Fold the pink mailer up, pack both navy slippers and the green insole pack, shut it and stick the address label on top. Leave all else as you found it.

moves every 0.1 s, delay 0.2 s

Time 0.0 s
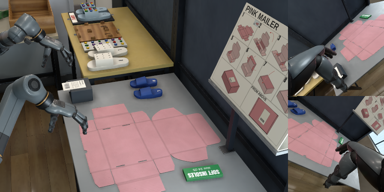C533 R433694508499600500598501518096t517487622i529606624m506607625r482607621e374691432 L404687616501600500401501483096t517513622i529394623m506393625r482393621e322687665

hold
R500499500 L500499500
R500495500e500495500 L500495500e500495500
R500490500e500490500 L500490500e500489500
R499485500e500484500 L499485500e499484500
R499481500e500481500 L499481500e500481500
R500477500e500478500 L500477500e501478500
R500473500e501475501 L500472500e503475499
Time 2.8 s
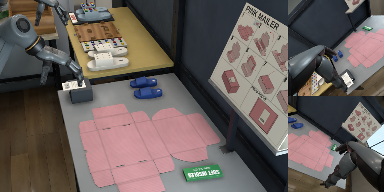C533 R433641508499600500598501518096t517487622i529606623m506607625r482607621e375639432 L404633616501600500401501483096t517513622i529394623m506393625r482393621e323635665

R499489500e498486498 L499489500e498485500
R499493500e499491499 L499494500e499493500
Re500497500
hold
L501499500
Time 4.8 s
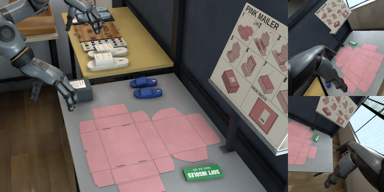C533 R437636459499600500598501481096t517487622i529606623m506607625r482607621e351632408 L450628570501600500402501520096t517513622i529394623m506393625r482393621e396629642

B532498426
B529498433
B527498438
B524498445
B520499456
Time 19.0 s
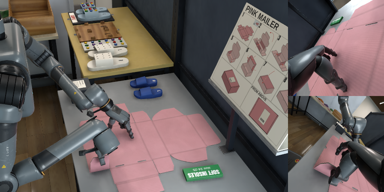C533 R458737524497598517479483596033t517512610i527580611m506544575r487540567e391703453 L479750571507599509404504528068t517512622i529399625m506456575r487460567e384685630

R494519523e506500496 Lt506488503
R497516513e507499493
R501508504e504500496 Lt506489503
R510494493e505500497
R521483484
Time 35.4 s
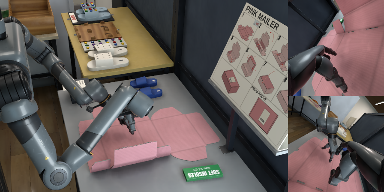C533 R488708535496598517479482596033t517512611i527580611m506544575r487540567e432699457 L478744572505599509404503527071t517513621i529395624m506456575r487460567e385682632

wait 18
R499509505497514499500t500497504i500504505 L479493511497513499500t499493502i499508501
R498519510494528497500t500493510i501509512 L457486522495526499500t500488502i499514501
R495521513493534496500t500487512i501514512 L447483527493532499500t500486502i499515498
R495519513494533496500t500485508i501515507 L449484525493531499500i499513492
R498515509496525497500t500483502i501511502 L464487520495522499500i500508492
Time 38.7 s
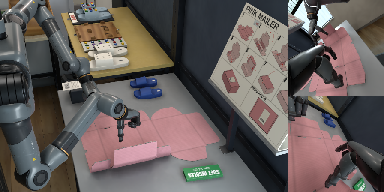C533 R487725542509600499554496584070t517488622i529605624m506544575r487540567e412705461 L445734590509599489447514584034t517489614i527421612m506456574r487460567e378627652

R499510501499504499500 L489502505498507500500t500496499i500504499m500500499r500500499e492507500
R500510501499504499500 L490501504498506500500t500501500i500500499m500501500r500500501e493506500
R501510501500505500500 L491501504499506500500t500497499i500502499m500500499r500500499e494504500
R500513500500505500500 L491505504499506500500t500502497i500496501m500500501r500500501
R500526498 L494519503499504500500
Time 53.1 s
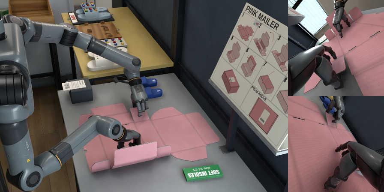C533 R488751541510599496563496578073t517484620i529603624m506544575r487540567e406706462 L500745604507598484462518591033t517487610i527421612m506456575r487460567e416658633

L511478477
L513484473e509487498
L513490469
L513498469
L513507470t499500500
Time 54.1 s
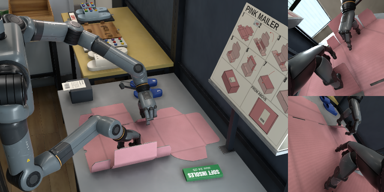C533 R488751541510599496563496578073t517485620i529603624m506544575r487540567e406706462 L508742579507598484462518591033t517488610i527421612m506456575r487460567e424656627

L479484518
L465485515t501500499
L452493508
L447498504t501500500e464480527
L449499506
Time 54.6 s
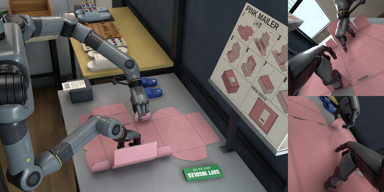C533 R488751541510599496563496577073t517485620i529603624m506544575r487540567e406705462 L493736584508598484462517591033t517488610i527421612m506456575r487460567e413647639

L457500522
L465502540
L472502550e466495511
L475502553e471493508
L478502555e477497505
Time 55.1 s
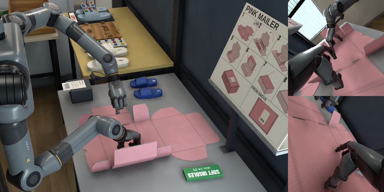C533 R488751541511599496563496577073t517485620i529603624m506544575r487540567e406706462 L469736602508598484462518591033t517488610i527421612m506456575r487460567e393641650

L479505553e481500503
L484517540e491507501
L490527525
L497521511
L501507504500500501500
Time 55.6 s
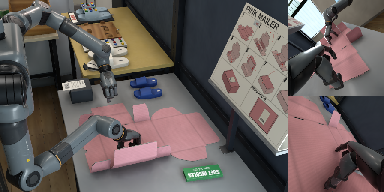C533 R488751541511599496563496577073t517485620i529603624m506544575r487540567e406706462 L460743624508598484462518591033t517488610i527421612m506456575r487460567e385643651

L502502500
L502501500
hold
hold
hold
L503502500
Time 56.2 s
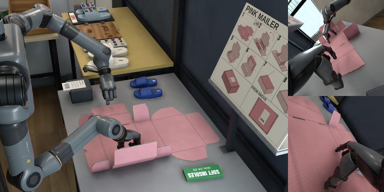C533 R488751541510599496563496577073t517485620i529603624m506544575r487540567e406706462 L460744624507598484462518591033t517488610i527421612m506456575r487460567e385644651

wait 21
Rt504508502
hold
hold
hold
L502512500
L502523500
L502523499
L503515498
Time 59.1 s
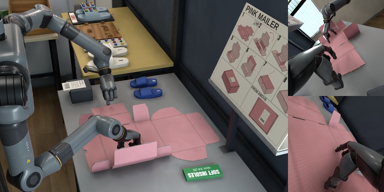C533 R488751541510599496563496577072t517485620i529603624m506544575r487540567e406706462 L461749624507598484462518591033t517488610i527421612m506456575r487460567e387648650

L505508492
L507503487
L505500489
L504496494500500500500t499500501
L504489494503500502500t500498500e502486502
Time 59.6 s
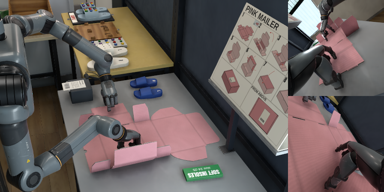C533 R488751541511599496563496577072t517485620i529603624m506544575r487540567e406706462 L462752621507599485462517591034t518489610i527421612m506456575r487460567e388650649

L505482492506500503500e502475504
Rt505508502 L506479489508500504500t500496499
L507481486509501505500t499496498
L509482483510501505500t500495498
L510484481510500505500t500495497
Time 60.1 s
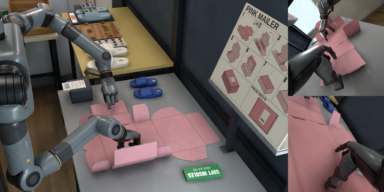C533 R488751542511599496563496577072t516485620i529603624m506544575r487540567e406706462 L462744619503600495461506592036t517490612i527421612m506456575r487460567e390639651

L510486479509500504500t500494497
L509491482507500503500
L501500503496501499500t499495498
L492509526484501494500
L488523535480500492500t499499500
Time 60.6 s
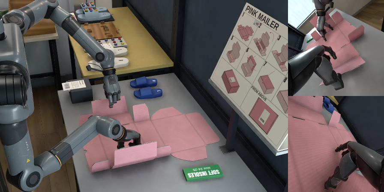C533 R488751541511599496563496577072t517485620i529603624m506544575r487540567e406706462 L465736612496599510462489592032t518487609i527420612m506456575r487460567e393632650

L491532528480500491500t500502502
L499530507484500493500t500503502
L506519490488499495500
L510502479492500497500e495520495
L511487473493500497500e491510498
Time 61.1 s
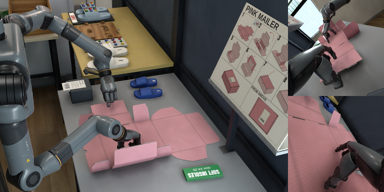C533 R488751541511599496563496577072t517485620i529603624m506544575r487540567e406706461 L462748621509597479463523590032t517487610i527420612m506456575r487460567e387650649

L511474474493500497500e488503501
L511468474492500497500e488499502
L512468471493500497500e490500501
L514470468494500498500
L515474465497500499500
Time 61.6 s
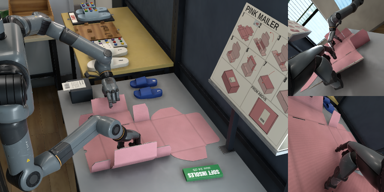C533 R488750541511599496563496577072t517485620i529603624m506544575r487540567e406705462 L467735606515592464465539585033t517488611i527420612m506456575r487460567e382652649

L516480462500500500500
L518487455502500502500
R499517497 L520496450503500503500t501493498r500502499e526497497
L521506449504500503500t501489497r500503497e534499494
L520511456505499503500t501492497e535499492
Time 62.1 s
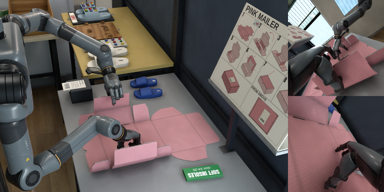C533 R488750542511599496563496577072t516485620i529603624m506544575r487540567e406705462 L472724589515593467465536586040t517495612i527420612m506456575r487457569e388647650

L516513463506499503500e535497490
R498517497 L513515469506500502500e533496489
L510514476504500501500t499501501
L507509486t499503502
L502492502501499500500t499504502
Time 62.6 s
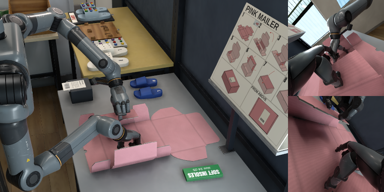C533 R488750541511599496563496577072t517485620i529603624m506544575r487540567e406706462 L479729567509597477463525590028t518482608i527420612m506456575r487460566e406646644

L497475516502499501500t499504502
L495466522502500501500t500504502
R499514497 L495463521502501501500t500503501e482473510
R499500497 L496460521503500502500t500502501
R499486497 L497461521503500502500
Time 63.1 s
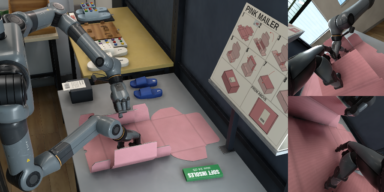C533 R488750541510599496563496577072t517485620i529603624m506544575r487540567e406706462 L477719571509598481462521590032t517487611i527420612m506456575r487460566e400636648

R500484498t501502501 L497475513t500500499
Rt497497500i501507499 Lt500499499
R499498500i501513498 L499499500
Rt497497499i501513497
hold
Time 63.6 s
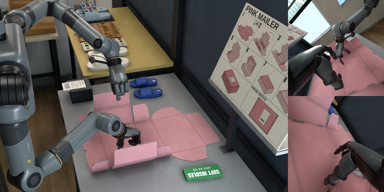C533 R488746541510599495563497577064t519490622i528595626m506544575r487540567e406706461 L476706578507598484462518591033t517488610i527420612m506456575r487460566e395629650

hold
L498500500
L497500499
hold
hold
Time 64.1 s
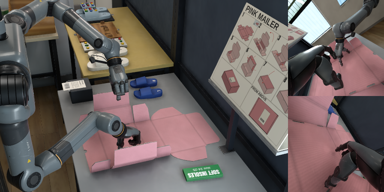C533 R488746541510599495564497577070t517487621i529605624m506544575r487540567e406706461 L475706578507598484462518591033t517487610i527420612m506456575r487460566e395629650

hold
hold
hold
hold
hold
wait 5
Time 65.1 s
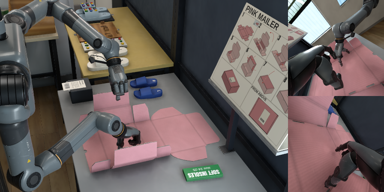C533 R488746541510599495564497577071t517487621i529605624m506544575r487540567e406706461 L475706578507598484462518591033t517488610i527420612m506456575r487460566e395629650

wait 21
Lt500500501i500498501m500500501
Lt500504506i500493507m500499511r500501505
Lt500513512i501483512m500485534r500497526
Lt500521510i502479509m500463545r498471550
Lt500519505i501484503m500443535r496445547
Li501493500m500458515r495438526
Li500497500m500476502r497466507
Lt500503499m500488499r499485498
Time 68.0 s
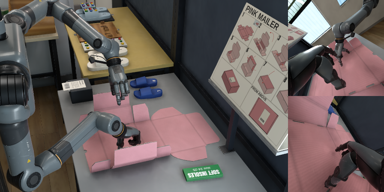C533 R488746541510599495564497577071t517487621i529605624m506544575r487540567e406706461 L475706578507598484462518591089t517509622i529396623m506411625r485422621e395629650

Lt500502500m500492500r499493498
hold
hold
hold
Lr500499500
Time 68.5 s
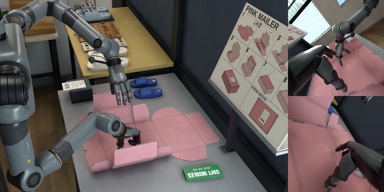C533 R488746541510599495564497577071t517487621i529605624m506544575r487540567e406706461 L475706578507598484462518591096t516513622i529394624m506393625r482394621e395629650

Rm500500510r500500504
Ri500501500m500512532r500501522
Rm500541546r499525548
Rm500554536r496551550
Rm500545516r495562529
Rm500527502r496544506
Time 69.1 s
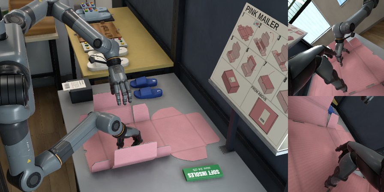C533 R488746541510599495564497577088t517487621i529606624m506579622r486561615e406706461 L475706578507598484462518591096t516513622i529394624m506393625r482393621e395629650

Rm500513500r498519498
Rr499508498
hold
hold
hold
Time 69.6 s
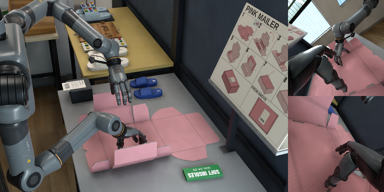C533 R488746541510599495564497577096t517488621i529605624m506607625r482607621e406706461 L475706578507598484462518591096t516513622i529394624m506393625r482393621e395629650

R495475493499493500500t500511502i500497501m500497500r500496500 L516508514502502508500t500490502i500503501m500503500r500504500
R489450485499486500500t500517502i499491501m500491500r501490500 L532516527504503515500t500485502i499508501m500509500r501509500
R486443478498480501500t500518502i499488501m500489500r501487500 L539519531505504517500t500483501i499511501m500512500r501512500e548519480
R483450474497476502500t500514501i499489500m500489500r501487500 L538519530505504517500t500488500i499512500m500512500r501512500e550516474
R478465472496473502500t500512500i499491499m500489500r501487500e513487468 L535517528505504516500t500489500i499511500m500512500r501512500
R476482471496471502500t500511500i499490500m500489500r501487500e507486468 L531515526505503514500t500487500i499511500m500512500r501512500e546522463
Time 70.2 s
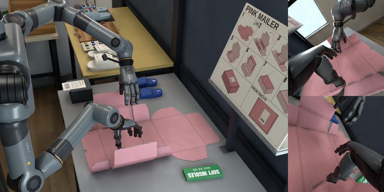C533 R482725532511599495540500592071t517506624i528592625m506595625r483593621e411702449 L490714590483598491465503594073t517495624i528406625m506405625r483405621e413637641

R474491469496468502500t500503500i499489500m500488500r501488500e504483466 L524518524504503511500t500491500i499512500m500512500r501512500e537525463
R472495467496466503500t500502500i499489500m500488500r500495500e503480466 L513526521503502507500t500494500i499511500m500512500r501511500
R475505466496468503500t500502500i500496500m500495500r500495500e499481469 L505524515502500504500i500501500m500500499r500504500
R482517468497475502500i500496500m500495500 L501512508t501486498i500505499m500502499r500503500
R489519477498485501500t500498500i500499500m500499500 L500503502501500500500t500499500i500502500m500503500r500502500
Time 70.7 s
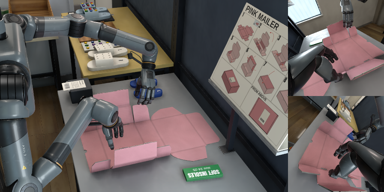C533 R469720518511599495489507599047t517515624i526578625m506579625r485579621e412692431 L500724601465594497470492595045t517483624i526422625m506422625r485422621e430648623

R495510489499493501500t500504499i500495499m500497499 Lt500494499i499507499m500506500
Rt499502500i500499500 Lt500506500i500501500m500503500
Rt500505500i500497500 Lt500505500i500499500
Rt499500500i500501500 L500500501
R500506500t500504500i500495500m500496501r500495500 L497505499t500497500i500504500m500504500r500505500
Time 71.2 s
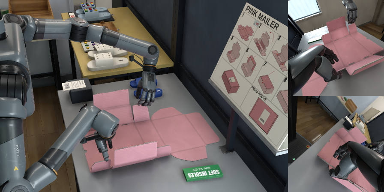C533 R465726510511599495469508595041t517518624i526575625m506576624r485576621e410690427 L500726602465594497470491595037t517479623i526426624m506425624r485424621e431649622

R499518499t500505500 L494516497i500504500
R499526500i500495500m500495500r500495500 L492524495i500504500m500504500r500505500
R500526503t500504500i500495500m500494500r500495500 L493524494t500497500i500504500m500504500r500505500
R500518506498500499500t500504500i500495500m500494500r500495500 L496517493501500500500t500497500i500504500m500504500r500505500
R498508508496500498500t500504500i500495500m500495500r500495500 L500508492504500501500i500504500m500504500r500505500
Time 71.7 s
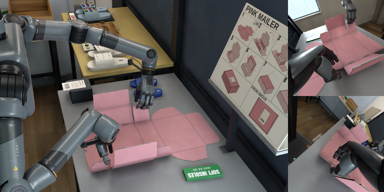C533 R464734510511599495470508595030t517523624i526569625m506571625r485571621e409690428 L497733600465594497470491595032t517478623i526429624m506429624r485429621e429653622

R497502508494500498500t500504500i500495500m500494500r500495500 L502502492506500502500t500497500i500504500m500504500r500505500
R497499508493500498500t500504500i500495500m500494500r500495500 L503499492507500502500t500497500i500504500m500504500r500505500
R497499509493500498500t500505500i500495500m500494500r500495500 L503499492507500502500i500504500m500504500r500505500
R497500509494500497500t500505500i499495500m500494500r500495500 L503500493507500502500t500497500i500504500m500504500r500505500
R497500508494500497500t500505500i499495500m500494500r500495500 L503500493507500502500t500497500i500504500m500504500r500505500
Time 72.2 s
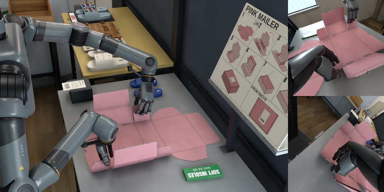C533 R464737514513598485470518594016t517529624i525561625m506561625r486563621e413692431 L497736596462592506470482594022t517474623i525435624m506435624r486437621e431652620

R496500508494500498500t500505500i499494500m500494500r500495500 L502500492506501502500t500496500i500504500m500504500r500505500
R497500508494500498500t500506500i499494500m500494500r500495500 L502500492506501502500t500496500i500504500m500504500r500505500
R497500508493500498500t500506500r500495500 L503500493507500502500t500496500i500504500m500504500r500505500e508494491
R498500507495500498500t500507498i500496499m500498499r501493500 L502500494506500502500t500496500i500505500m500504500r500504500
Rt502519492i499490495m500494496r501493500 Lt500496500i500505500m500504500
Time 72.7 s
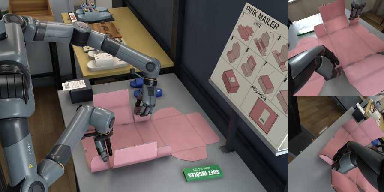C533 R462737518518594472471532590002t517535624i524554625m506553626r487554621e418695436 L499736592459589518471468590011t517469623i524442625m506442624r487446621e435651615

R501499501499501502500t504529486i499483492m500491494 L498499499501501498500t500501500i500505500m500505500
R504498502497503506500t505531485i499482491m500489494 L495498498502502494500t500499500i500503500m500502500
R507497503496504509500t505530485i498481491m500488494 L493498498503503490500t501487496i500505497m500502498r500503499
R509498504497504510500e512505518 L492498498503504489500t503475491i499511494m500504497r500505498
R508501503497504510500 L491501498503504490500t504468486i499515492m500507496r500506497
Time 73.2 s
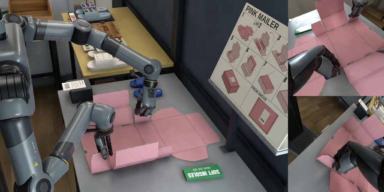C533 R463737519512594468472535590000t516539623i524553625m506554625r487548621e423696441 L498736591464590523471465589004t517468624i524448625m506447624r487447622e432647621

R507505502497504510500 L492504497503504491500t504472487i499516492r500506497
R508507502497504510500 L492507496503504491500t504472487i499517492m500508496
R510508503496505511500 L490509496504504490500
R512509503495506513500 L487511498505505488500r500503499e486492515
R515510502494507515500 L485512499505506486500m500506497e483491517
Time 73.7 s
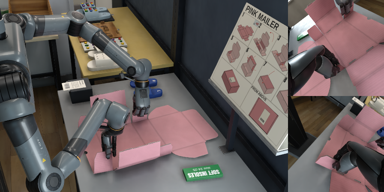C533 R466738521492593463471533590000t516539623i524552624m506554625r487548621e429697449 L495736590484594530471466590000t516462622i524448623m506448623r487450620e426643630

R517510502494506513500e522495513 L484514498505505488500e484495515
R518511501496504509500e522492507 L483515497503504493500
R516511498498503505500e514494502 L486516498502503497500
L491515501
hold
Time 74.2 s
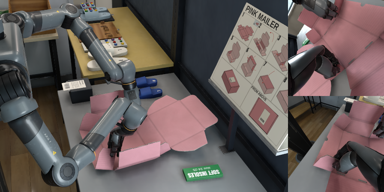C533 R471738524470586458471534590000t516541622i524552624m506556626r487548621e440695456 L489736588508592537470467590000t516463622i524448623m506450622r487452619e419639637

Lt504471486i499516492r500501500
hold
R508510494499498500500e504496496 L497513504500497504500
R514511490499493500500e513490493 L498512504499492506500
R517512490499493499500e515488494 L498511504499491506500
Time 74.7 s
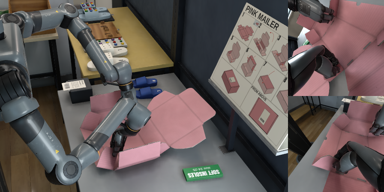C533 R473738524469585458470533589000t516541622i524552624m506557626r487548621e441694456 L488736588509592538469467589000t517463622i524448623m506450622r487453619e418639637

R516513493499496497500 L498511503
R513514497500498496500
R510512500502498494500
R509512501503497493500 L493512503500499502500
R509513501502497492500 L489513501501500500500
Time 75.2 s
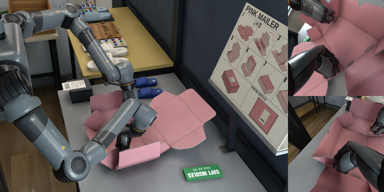C533 R479740522475587456465534587000t515539622i524550624m506556626r487548621e446691455 L489736587503593537464467587000t516463622i524449623m506450622r487452620e419639637

R510514501503497491500i499484492m500487493r500496498 L486514499502501499500
R509514501503496490500 L485515498502501499500
R508515501504496490500 L485515497
R507517501504496490500t507531485i499486493m500488494r501493497 L486515498501500500500
R507518500503496490500 L488515498500501500500
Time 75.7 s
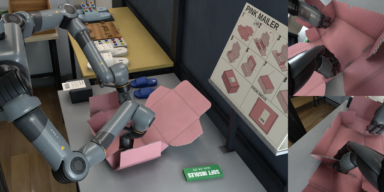C533 R483745524491592461465534587000t514538623i524549623m506555626r487552623e445691454 L484738586508592539464466587000t517463623i524448623m506450622r487453620e416640639

R506517499503496490500 L489515498500501499500
R505516498502497492500 L489515499497501497500
R504515498i499485492m500487493r500497498 L489515499491501495500
R503514498 L490515500487501493500
R503512497499500495500 L491515500486500491500
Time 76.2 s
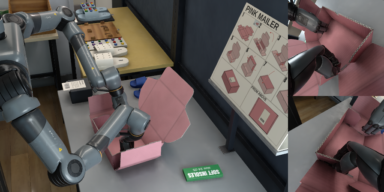C533 R485749525501594466463532587000t513538622i524550623m506556626r487547621e443692452 L479742584515592536463472589000t517463622i524447624m506450622r487453619e409645642

R503512497 L492515499488500491500i499518491r500502499
L493516499492501493500
L494515498497501492500
L495511497502500489500
L496509498506500486500
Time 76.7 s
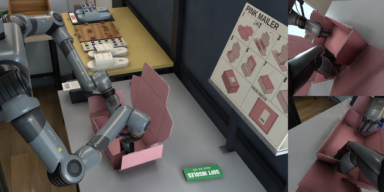C533 R485749525501594467464531588000t513538622i524550623m506555626r487547621e443692452 L476747583533593517462496593000t516462622i524447624m506450622r487452620e394655646

L497508498507501484500
L497508498507501483500
L498508498507500483500
L498507499506500487500
L499506500504500494500
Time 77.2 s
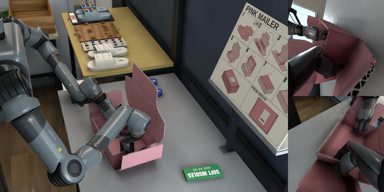C533 R485749525501594467463531588000t513538622i524549623m506555625r487547621e443692452 L475748583559576526462497593000t516462622i524448624m506449623r487452620e373675640

L500507501
hold
hold
hold
hold
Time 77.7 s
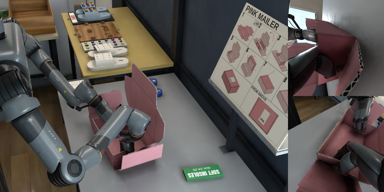C533 R485749525501594467463531588000t513538622i524549623m506555625r487547621e443692452 L475748583562573528462497593000t516462622i524448624m506449623r487452620e370677638

R503508497t504516494i499492497m500493497
R503504497t499500500i500499500m500499500
R503502497t500499500i500501500m500501500r500501500
R502499498t500499500i500501500m500501500r500502500
R501489498t501499500i500501500m500502500r500503500 Lt505472487i499517492m500506496
R500478499t501498500i500501499m500502499r500504500
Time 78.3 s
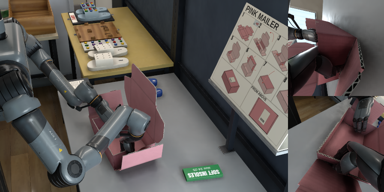C533 R486748524503594466464533587003t512536622i524553624m506558626r487549620e443692451 L475748583562573528462497593000t516462622i524448624m506449623r487452620e370677638

R501472500501499499500t503491500i501512500m500509499r499513500
R501470500504499500500t504484500i502518500m500512499r498518501
R502466497512499503500t503487501i501516501m500512499r499514500
R503463493521498506500m500507500r499510500
R504463491526497507500t501499501r499506500e483502481
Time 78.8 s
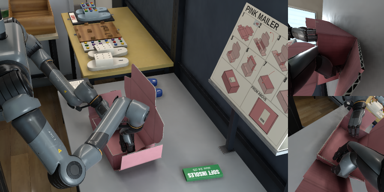C533 R486734524504596474463526589031t516522623i526569624m506569625r486566621e443689446 L475748583562574528463497593000t517462622i524448624m506450622r487452620e370677638

R504466491526498506500t501502500
R502479495517499504500t501502500
R501493499r500501500
hold
hold
